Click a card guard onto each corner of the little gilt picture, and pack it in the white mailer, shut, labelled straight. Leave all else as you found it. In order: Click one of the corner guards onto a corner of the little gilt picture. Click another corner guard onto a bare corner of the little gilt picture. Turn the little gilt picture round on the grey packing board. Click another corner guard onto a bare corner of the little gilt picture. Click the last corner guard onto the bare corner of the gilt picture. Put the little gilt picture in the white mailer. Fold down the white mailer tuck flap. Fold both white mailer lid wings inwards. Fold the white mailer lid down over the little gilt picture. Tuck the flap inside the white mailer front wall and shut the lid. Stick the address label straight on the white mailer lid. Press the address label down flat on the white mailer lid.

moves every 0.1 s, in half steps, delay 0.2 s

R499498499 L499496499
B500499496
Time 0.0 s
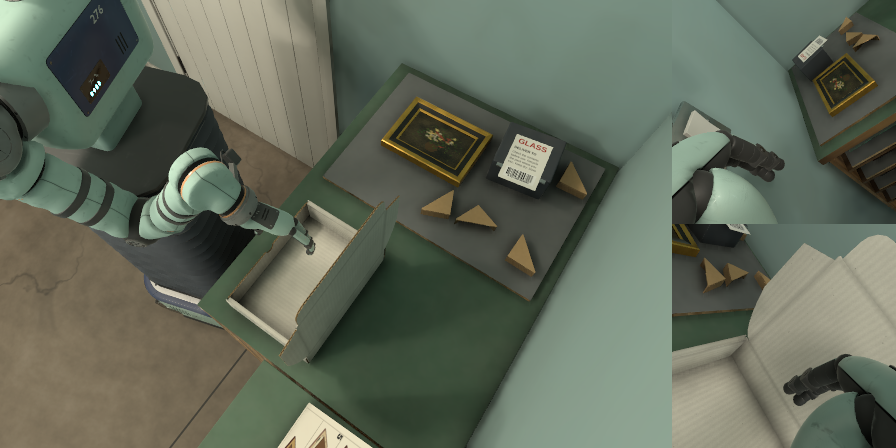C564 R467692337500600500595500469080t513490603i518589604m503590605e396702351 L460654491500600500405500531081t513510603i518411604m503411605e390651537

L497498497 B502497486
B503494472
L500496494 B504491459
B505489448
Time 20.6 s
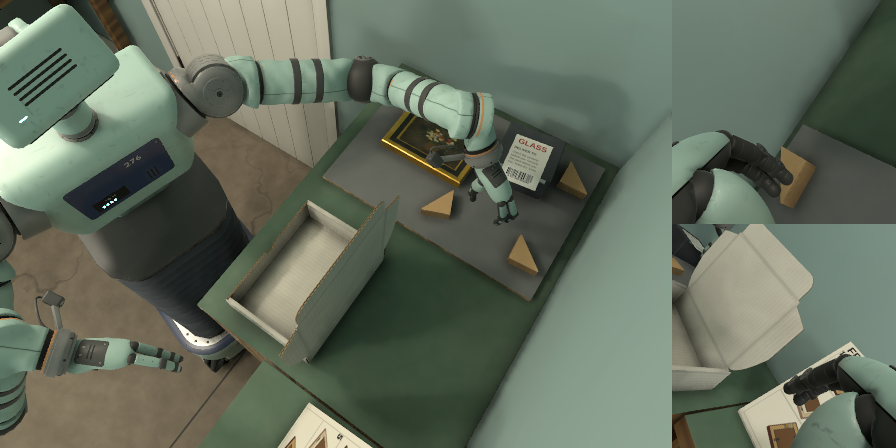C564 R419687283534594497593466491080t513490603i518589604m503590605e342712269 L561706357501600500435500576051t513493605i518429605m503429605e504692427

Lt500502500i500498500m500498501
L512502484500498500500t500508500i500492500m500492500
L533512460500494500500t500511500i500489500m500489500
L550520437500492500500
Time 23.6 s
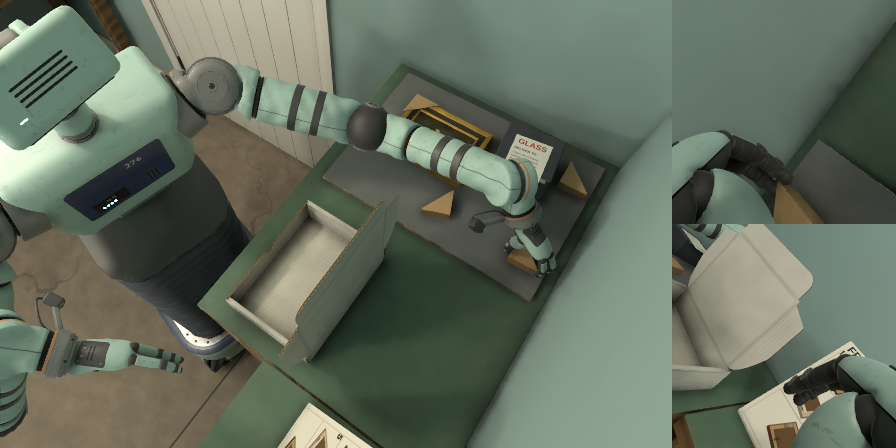C564 R419687284534594497594466491080t513490603i518589604m503590605e342712269 L579720336500600500428500569053t512495605i518429606m503429606e505690396

L446440562499502501500
L431456580
L425470589500502500500
L421482590501504501500
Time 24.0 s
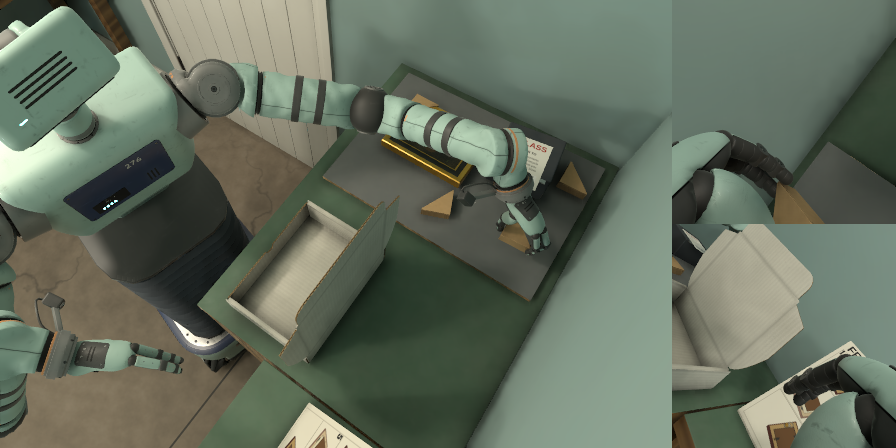C564 R419687284534594497593466491080t513490603i518589604m503590605e342712269 L570708347501600500428501569053t512495605i518429606m503429606e506692413

L421492590
L421496590500502503500e462498611
L419498589500504503500e455504601
L421498590e449512590
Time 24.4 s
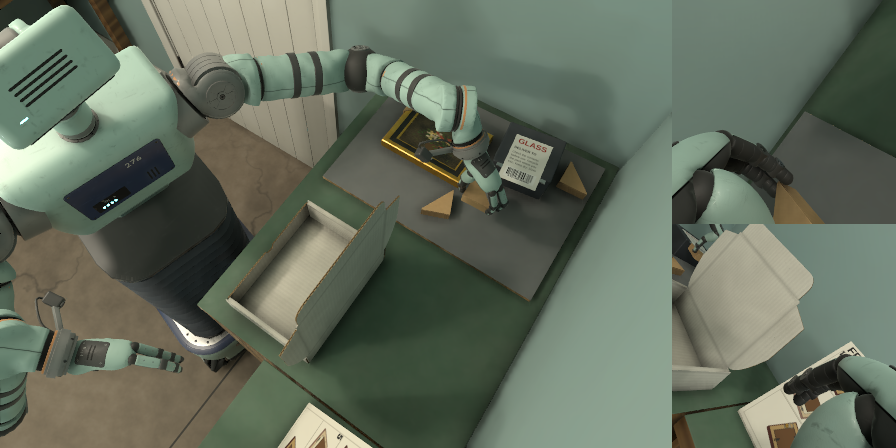C564 R419687284534594497593466491080t513490603i518589604m503590605e342712269 L553706367502600500429501571053t512495605i518429606m503429606e499692440

L421498590e443520582
L421502590500504503500e437528570
L422508589e430536563
L424516588503502503500e423540559
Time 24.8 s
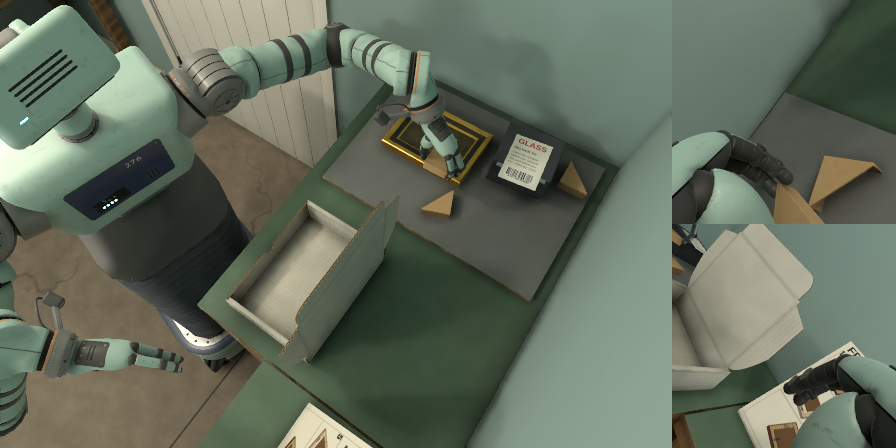C564 R419687284534594497593466491080t513490603i518589604m503590605e342713269 L536707387501600499431502573053t512495605i518429606m503429606e485698459

L426526585503502503500
L439528569
L456522552501502501500
L476512527
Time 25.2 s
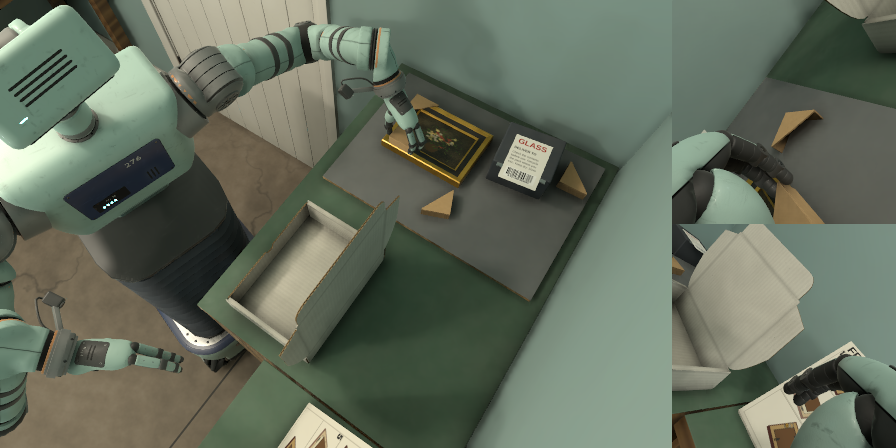C564 R419687284534594497593466491080t513490603i518589604m503590605e342713269 L520712404501600499432501573053t512495605i518429606m503429606e467707471

L492502509
hold
hold
L499516501
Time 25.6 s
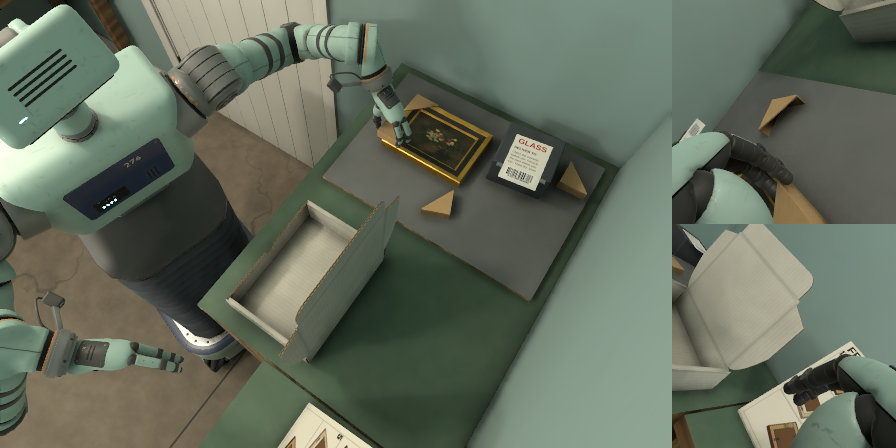C564 R419687283534594497594466491080t513490603i518589604m503590605e342713269 L518714408501600500433500574053t512495605i518429606m503429606e463709473

L500532503500502500500e487536485
L504528504
L507516504
L504506501
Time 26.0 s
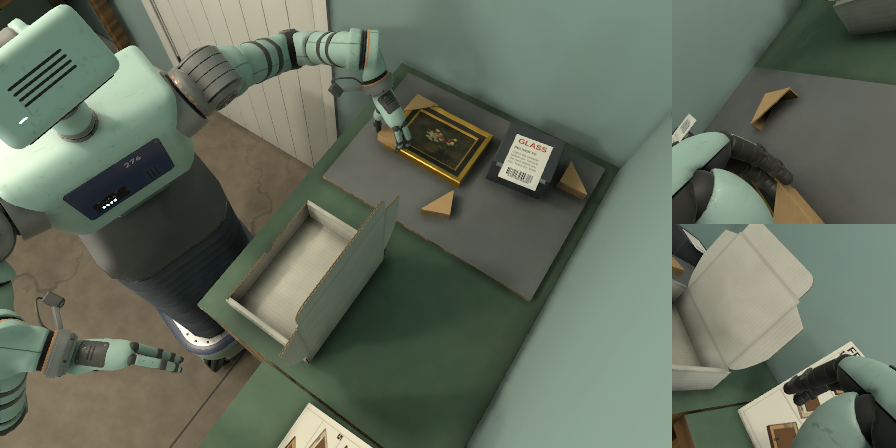C564 R419687284534594497593466491080t513490603i518589604m503590605e342713269 L518719408500600500433500575053t512495605i518429606m503429606e461714470

L500500500
Lm500501500
hold
hold
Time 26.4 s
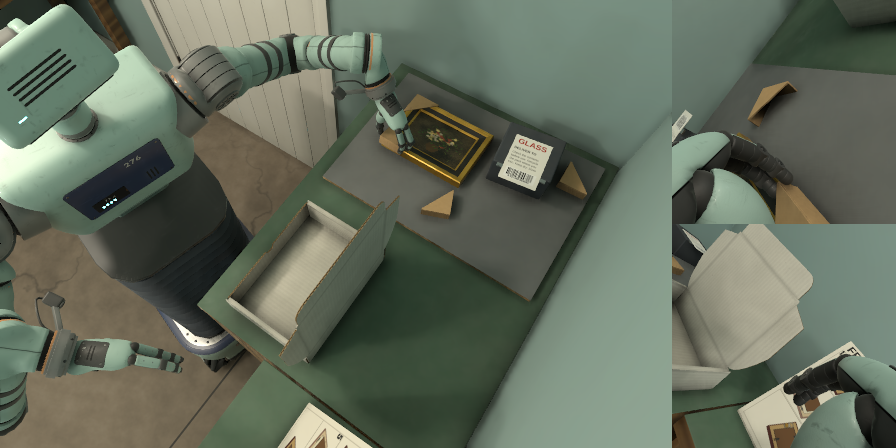C564 R419687284534594497593466491080t513490603i518589604m503590605e342713269 L519720408500600500433500575053t512495605i518429606m503429605e461715470

Lt500501500i500498500m500498500
Lt500504500i500495500m500494500
Lt500506500i500492500m500491500
Lm501491500
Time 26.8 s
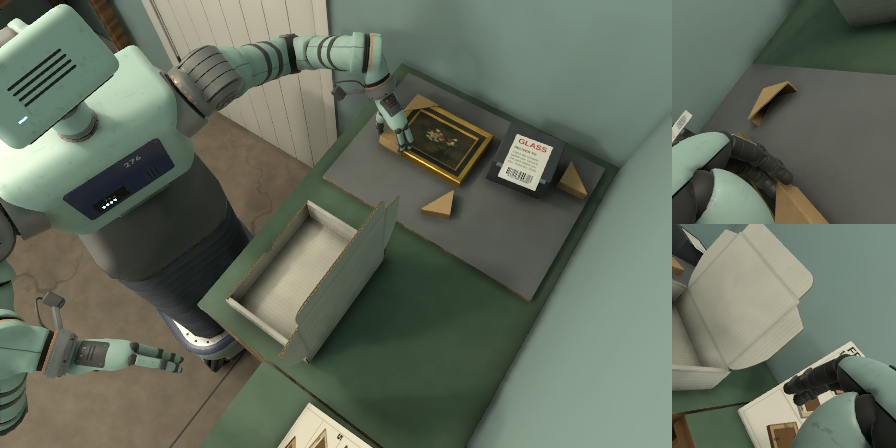C564 R419687284534594497593466491080t513490603i518589604m503590605e342713269 L519720408501600500433500575055t512496605i518427606m503428605e461715470

Lm501493500
Lm501495500
L499496501
L499492501
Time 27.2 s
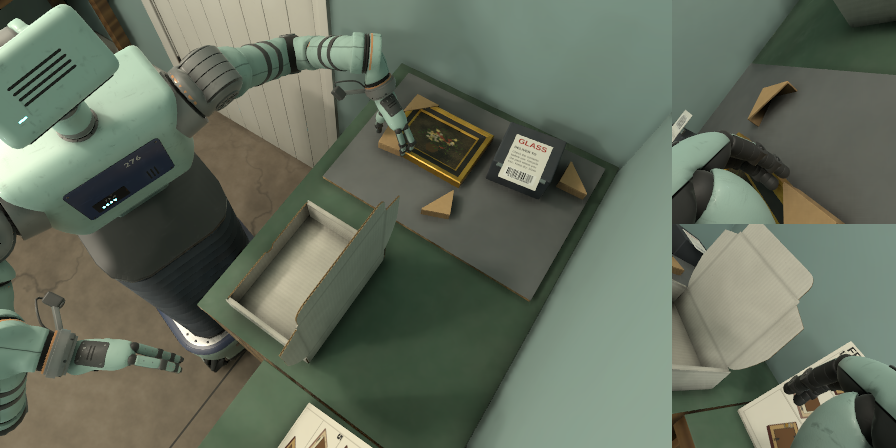C564 R419687284534594497593466491080t513490603i518589604m503590605e342713269 L519720408501600500433500575068t512501605i518421606m504420605e461715470

L496484501496500496500m499500500
L499478499491500492500m499502500
L515480487487500490500
L531488477486500489500
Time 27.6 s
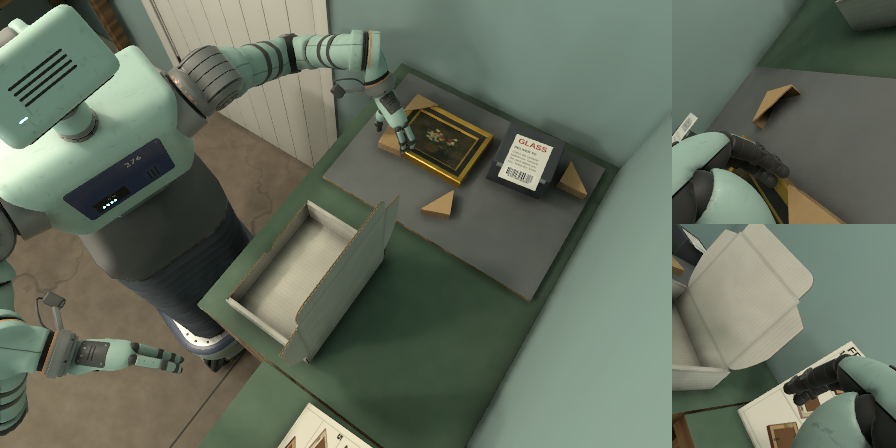C564 R419687284534594497593466491080t513490603i518589604m503590605e342713269 L519718408504600497433505575068t512501605i518421606m503419605e460716470

L522504483491500492500
L506516494e494528480
L497516500499500499500
L496516501
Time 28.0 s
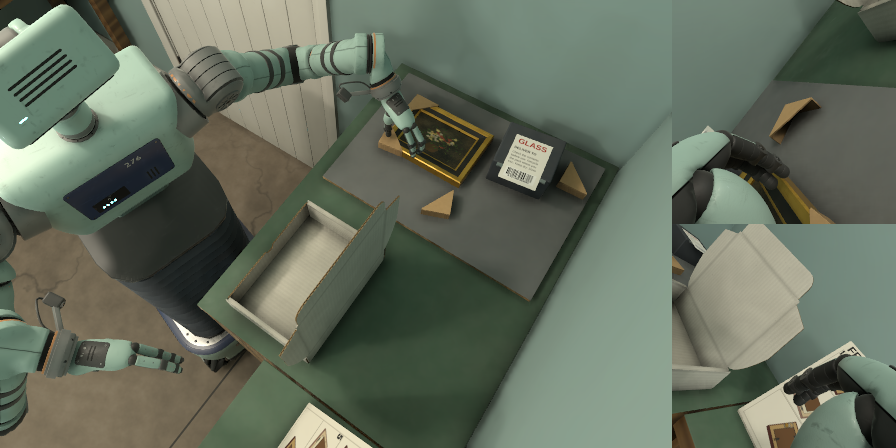C564 R419687283534594497594466491080t513490603i518589604m503590605e342713269 L524719404509599490434513574068t512501605i518421606m503420605e461721465

L499520501t502500499
L501522504
Lt505501500
L503522503
